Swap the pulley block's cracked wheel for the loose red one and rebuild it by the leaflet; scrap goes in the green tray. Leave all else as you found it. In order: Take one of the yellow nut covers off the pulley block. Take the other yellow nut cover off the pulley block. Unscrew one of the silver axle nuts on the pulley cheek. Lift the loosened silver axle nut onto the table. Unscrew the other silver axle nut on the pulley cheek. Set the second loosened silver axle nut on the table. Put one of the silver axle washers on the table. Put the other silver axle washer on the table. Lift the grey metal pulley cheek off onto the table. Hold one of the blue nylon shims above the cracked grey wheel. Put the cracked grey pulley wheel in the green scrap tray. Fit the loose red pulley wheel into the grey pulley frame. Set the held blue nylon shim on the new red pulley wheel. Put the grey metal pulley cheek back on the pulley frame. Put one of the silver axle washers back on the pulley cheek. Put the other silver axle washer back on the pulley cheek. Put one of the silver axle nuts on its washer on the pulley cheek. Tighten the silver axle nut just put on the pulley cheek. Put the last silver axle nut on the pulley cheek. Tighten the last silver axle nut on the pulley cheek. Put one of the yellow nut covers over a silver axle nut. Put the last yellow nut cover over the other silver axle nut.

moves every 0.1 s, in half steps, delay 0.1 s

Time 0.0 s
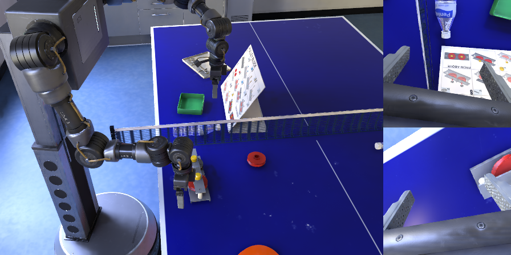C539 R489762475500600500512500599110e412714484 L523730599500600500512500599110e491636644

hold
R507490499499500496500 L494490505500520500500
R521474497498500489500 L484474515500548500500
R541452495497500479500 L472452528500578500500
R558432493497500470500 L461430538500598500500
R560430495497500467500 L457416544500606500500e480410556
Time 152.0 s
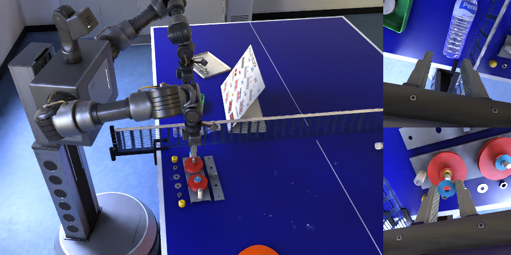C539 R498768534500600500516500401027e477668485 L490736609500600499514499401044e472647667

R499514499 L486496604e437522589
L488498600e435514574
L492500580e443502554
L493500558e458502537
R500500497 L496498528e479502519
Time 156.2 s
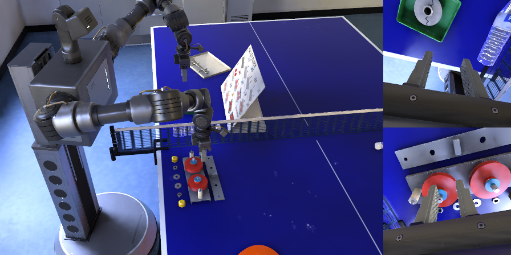C539 R512769527500600500516500401028e478671484 L487736635500600500514500401044e456651686

R535560482
R513546494
R504524499
R500510500
hold
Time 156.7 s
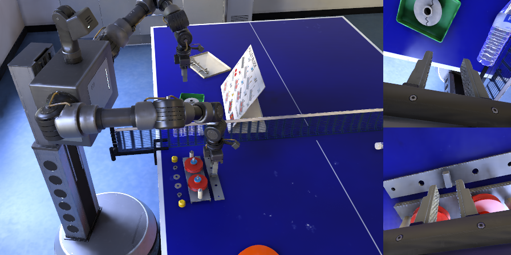C539 R519779523500600500516500401028e479679487 L487736635500600500514500401044e456651685

hold
hold
R500522500
R500544500
R499546499
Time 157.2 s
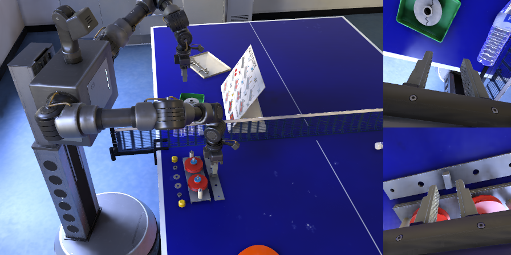C539 R519783523500600500516500401028e479682487 L487735635500600500514500401044e456651685

R500532500
R500516500e501520499
R497508500
hold
R500500500
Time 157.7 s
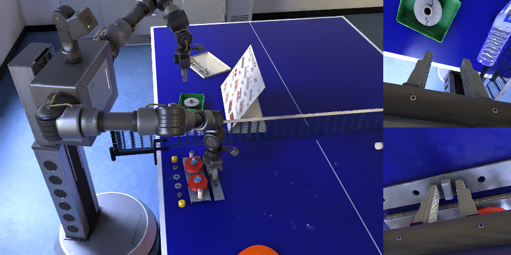C539 R519789523500600500516500401028e479687488 L487736635500600500514500401044e456651685

hold
R500500500500500500472
hold
hold
hold
hold
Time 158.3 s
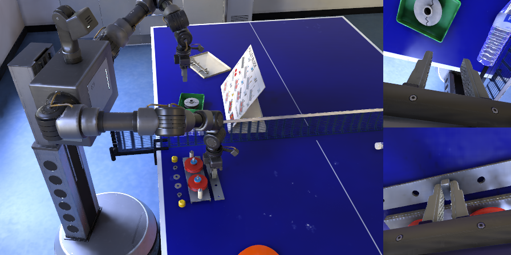C539 R519789523500600500516500401012e479687488 L487736635500600500514500401044e456651685

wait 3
R500490500
R500476500
R497452500
R492430500
R479412497
R464408492
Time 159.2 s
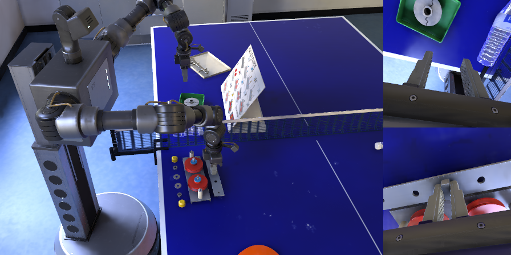C539 R518779523500600500516500401012e479677484 L487736635500600500514500401044e456651685

R442422490
R426442486
R427476488
R441506491
R465520494
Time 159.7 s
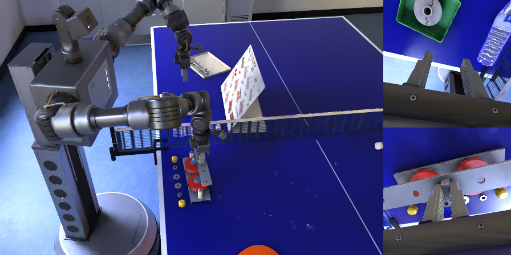C539 R503765521501600500516500401012e476668472 L487735635500600500514500401044e456651685

R487516498499498501500
R497510500
R499504501500500500500
hold
hold
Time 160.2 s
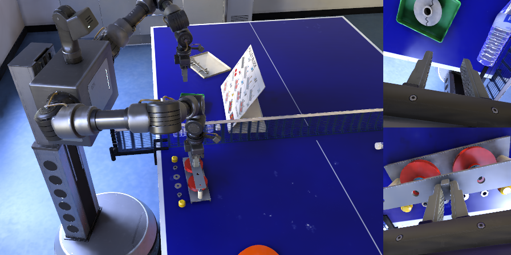C539 R500769520500600500516500401012e477670472 L487736636500600500514500401044e456651685

hold
R500498500
R500500500
R500504500
R499508499
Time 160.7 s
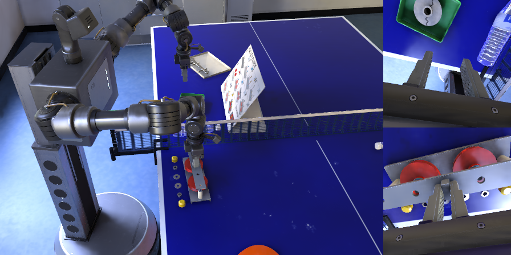C539 R500769520500600500516500401012e477671472 L487736635500600500514500401044e456651685

R499516499
R500524500e503510506
R499522501
R499512501
R500506500
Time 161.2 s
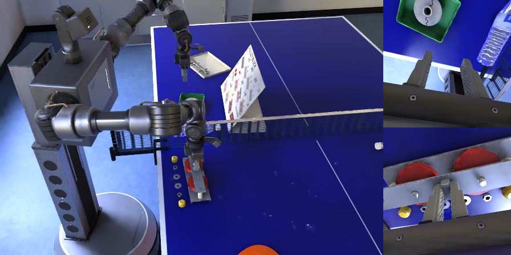C539 R500775520500600500516500401012e477673473 L487736635500600500514500401044e456651685

R500500500
hold
hold
R500500500500500500516
hold
hold
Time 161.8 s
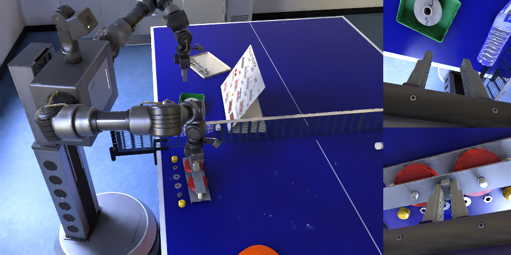C539 R500775520500600500516500401025e477674473 L487736635500600500514500401044e456651685

hold
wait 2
R499494499
R499486499
R500472500
R494462503500500500510
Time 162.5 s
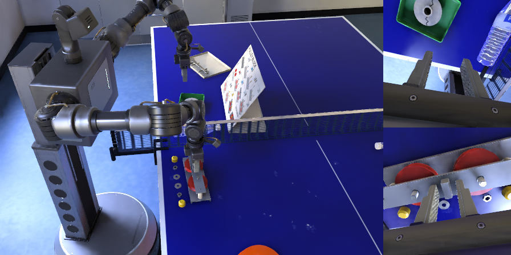C539 R500773520500600500516500401028e477672473 L487736635500600500514500401044e456651685

R471464504
R444474507
R427496509
R422518511
R431546511
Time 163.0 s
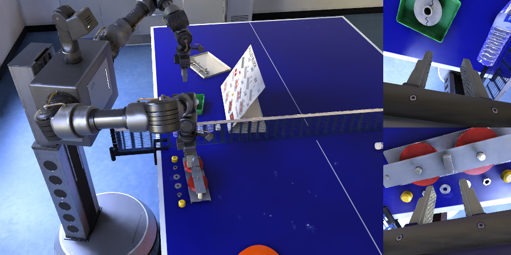C539 R489768522501600500516500401038e476669470 L487736635500600500514500401044e456651685

R449564509
R471568504
R486558502e507538510
R494540500e504524504
R497520500
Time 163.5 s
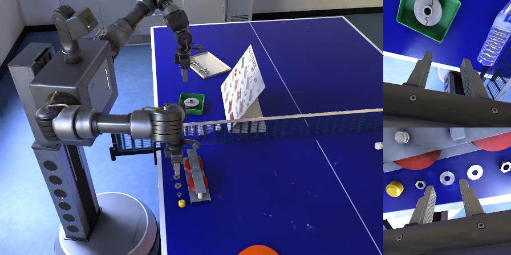C539 R480782524500600500516500401038e478680473 L487735635500600500514500401044e456650685

R500508500
hold
hold
hold
R500518500
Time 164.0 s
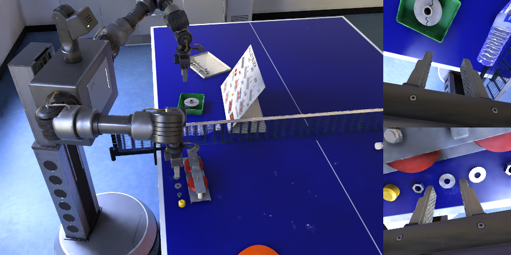C539 R480784524500600500516500401038e478681473 L487736635500600500514500401044e456650685

R500534500
R500536500
R501524499
R499512499
hold
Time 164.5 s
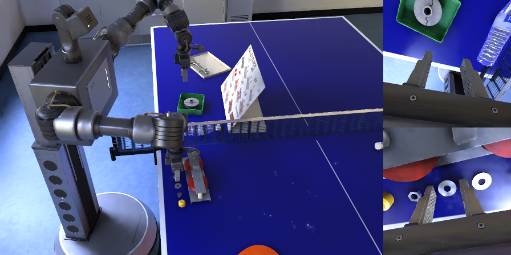C539 R480790524500600500516500401038e478686474 L487736635500600500514500401044e456650686

R500502500
hold
R500500500500500500480
hold
hold
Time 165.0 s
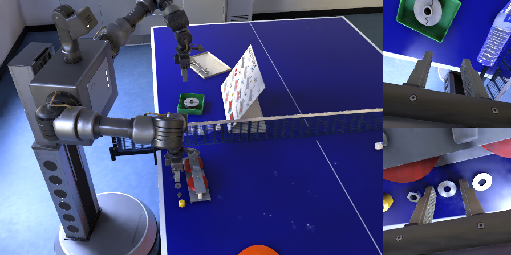C539 R480791524500600500516500401038e478686474 L487736635500600500514500401044e456650686

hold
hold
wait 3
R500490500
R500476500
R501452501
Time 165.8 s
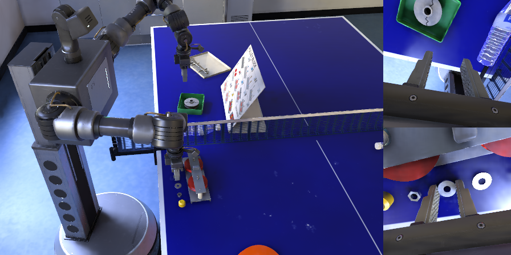C539 R480788524500600500516500401027e478685473 L487736635500600500514500401044e456650685

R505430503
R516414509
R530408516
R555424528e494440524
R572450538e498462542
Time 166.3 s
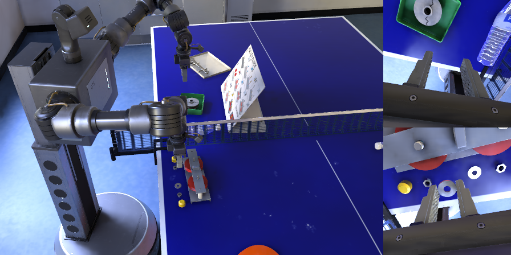C539 R486769527500600500516500401028e477670474 L487735635500600500514500401044e456650685

R572488538e503494548
R561514532e506516543
R534524517e506522527
R512520505e504518510
R500512500e501508501
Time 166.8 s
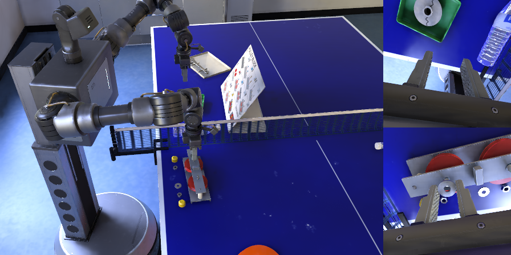C539 R498770533500600500516500401027e478671483 L487736636500600500514500401044e456651685

R497508500
hold
hold
hold
hold
R501500499
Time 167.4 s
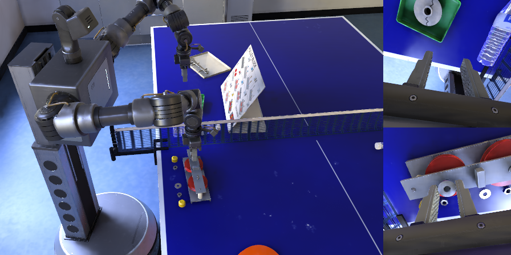C539 R498771533500600500516500401027e478672483 L487736635500600500514500401044e456651685

R501502499
R500510500
R500516500
R500512500
hold
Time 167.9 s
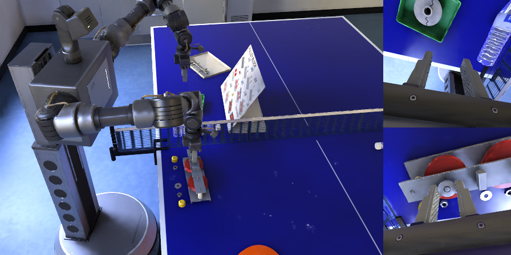C539 R498773533500600500516500401027e478674484 L487736635500600500514500401044e456651685

hold
R500508500
R500514500
R499512499
R499506499501500501510
R499502499501500501506
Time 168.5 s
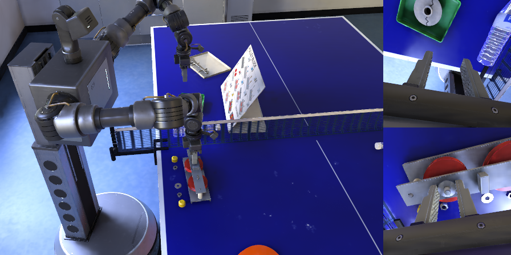C539 R498775533500600500516500401027e479675484 L487736635500600500514500401044e456651685

R500500500
hold
hold
hold
R500492500
R500482500
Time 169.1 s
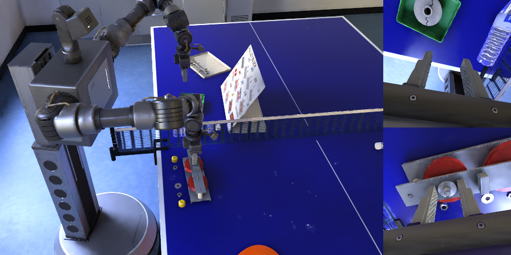C539 R498775533499600500516500401033e479675484 L487736635500600500514500401044e456651685

R499470499
R496462496500500500505
R480464472
R460476447
R447496426
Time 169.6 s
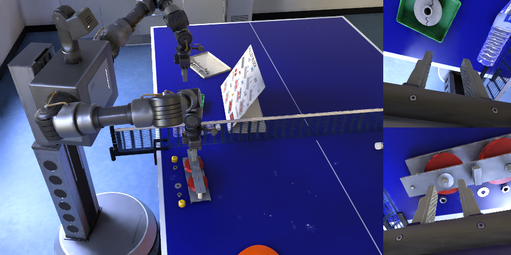C539 R496768530500600500516500401038e477669476 L487736636500600500514500401044e456651686

R445516421e487500423
R447542426
R455558438
R468566459
R483560478
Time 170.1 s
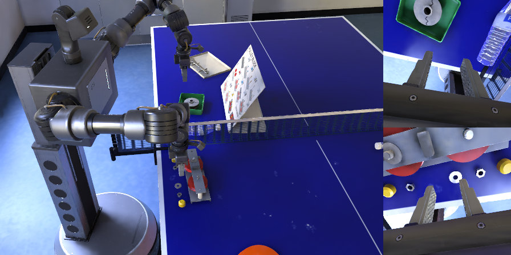C539 R483776513500600500516500401038e475675461 L487736635500600500514500401044e456651686

R492544491
R497522497
hold
R500502500
hold
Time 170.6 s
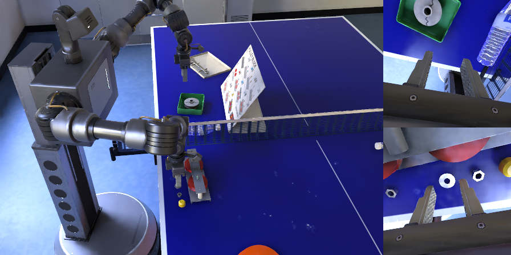C539 R482784511499600500516500401038e475680460 L487736635500600500514500401044e456651686

hold
hold
R500518500
R500534500499500499500
R500536500
R501522499
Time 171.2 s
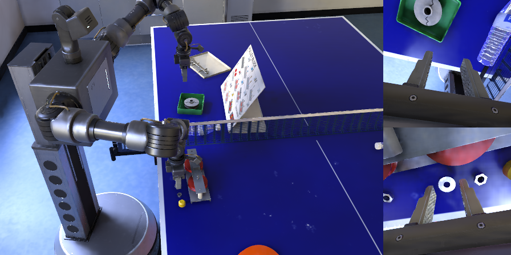C539 R482789511500600500516500401038e476684461 L487736635500600500514500401044e456651685

R500512500
hold
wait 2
R500500500500500500480
hold
hold
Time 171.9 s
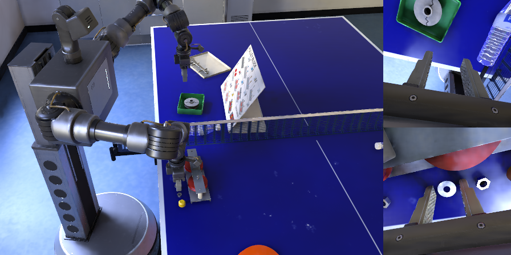C539 R482791511500600500516500401038e476686461 L487736635500600500514500401044e456651685

hold
hold
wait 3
R500490500
R500476500
R503452500e497456494
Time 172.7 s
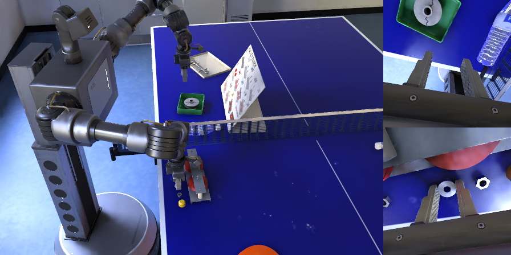C539 R482788511500600500516500401027e476684461 L487736635500600500514500401044e456651685

R507434499e495442491
R523418496e492432494
R540414494
R564424491
R578446489
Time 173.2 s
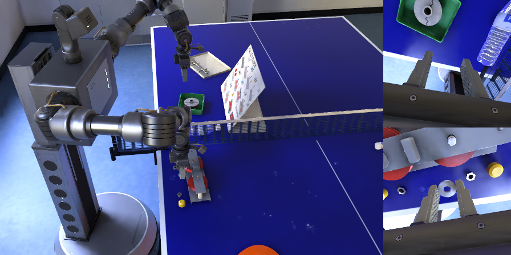C539 R490770510500600500516500401027e474669460 L487735635500600500514500401044e456651685

R576482488
R563510492
R536524495
R514520498
R500514500
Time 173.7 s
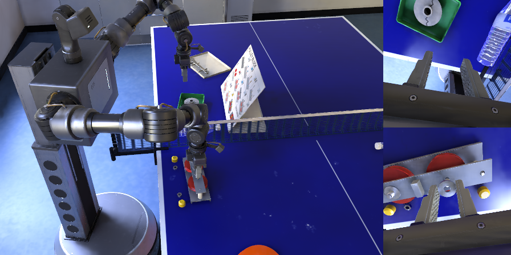C539 R503770508500600500516500401027e475670462 L487736635500600500514500401044e456651686

R499506499
hold
hold
hold
R500500500
R500504500
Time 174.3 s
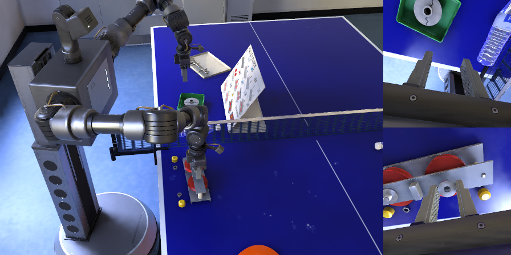C539 R502771507500600500516500401027e475671462 L487736635500600500514500401044e456651686

R500510500
R500516500
R500512500
hold
hold
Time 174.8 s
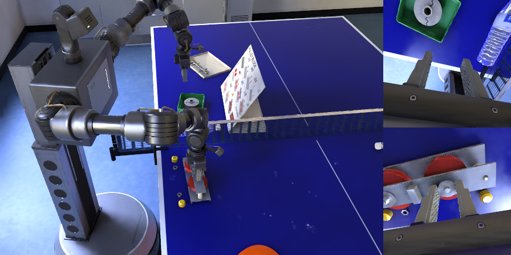C539 R502773508500600500516500401027e475673462 L487736635500600500514500401044e456651686

hold
R500506500
R500514500
R500514500
R500506500501500499510
R500500500500500500506
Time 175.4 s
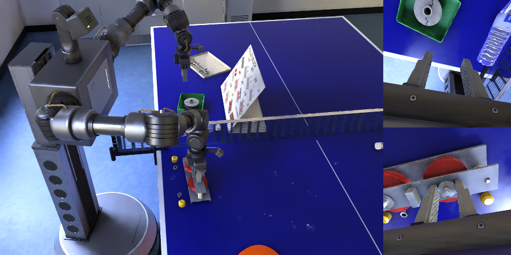C539 R503775508500600500516500401031e475674462 L487736635500600500514500401044e456651686

hold
hold
hold
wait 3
R500494500
R500484500
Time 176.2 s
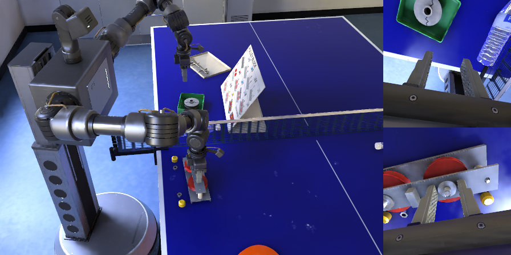C539 R503775508500600500516500401033e475674463 L487736635500600500514500401044e456651686

R499470499
R495460497501498499495e492464494
R475460487500484500500e487460479
R452472476500468500500e482466465
R437496468501452501500
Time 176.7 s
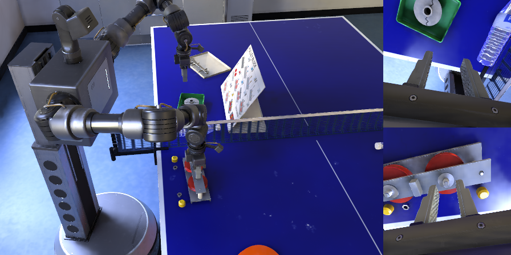C539 R501768507500600500520500402028e474668461 L487736635500600500514500401044e456651686

R433524464501446501500
R438548467500442500500
R450562475500442500500
R467564484499446501500
R484556491500456500500
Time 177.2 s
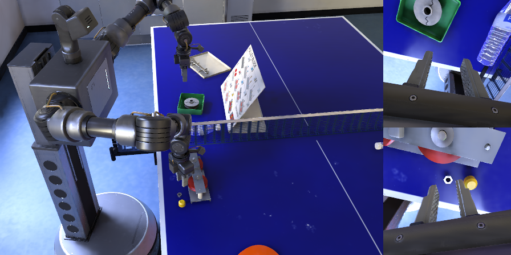C539 R485777499500600500566500424028e471672451 L487735635500600500514500401044e456651685

R495538497500474500500e503540495
R499522499e500532492
R500508500e499522493
Re500508500
hold
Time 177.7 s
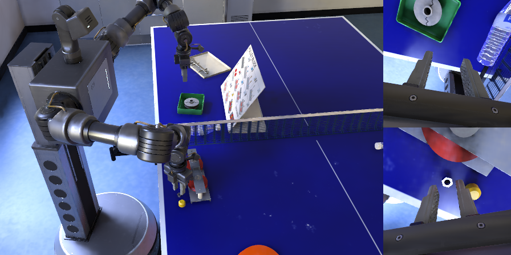C539 R484784498500600500577500436028e471678450 L487736635500600500514500401044e456651686

hold
hold
R500518500
R500532500500502500500
R500534500
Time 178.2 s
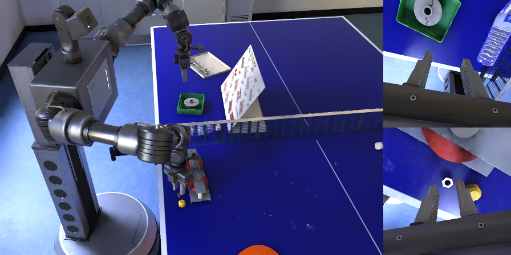C539 R484785498500600500577500436028e471679450 L487736635500600500514500401044e456651685

R501522499
R499512499
hold
R500500500
R500500500500500500481
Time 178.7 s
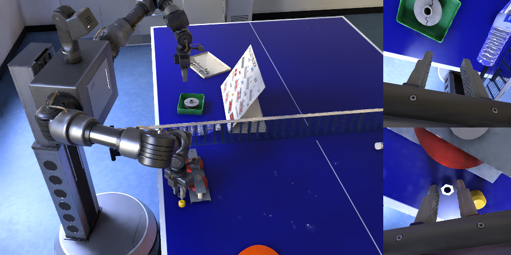C539 R483790498500600500576500435028e472684450 L487736635500600500514500401044e456651685

hold
hold
hold
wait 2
R500490500
R500476500500496500500
